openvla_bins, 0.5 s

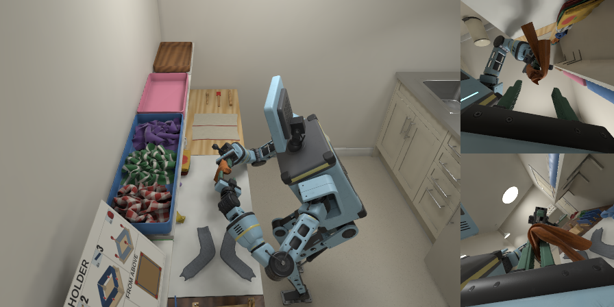R -13 68 1663, 3 39 -92, -82 53 20, 12. L -14 110 1566, -4 -48 88, -83 -47 -30, 61. Base. Camera 1348, 2 -78 -62

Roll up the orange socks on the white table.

128 128 128 126 98 194 21 127 128 128 131 164 65 159 128 128 128
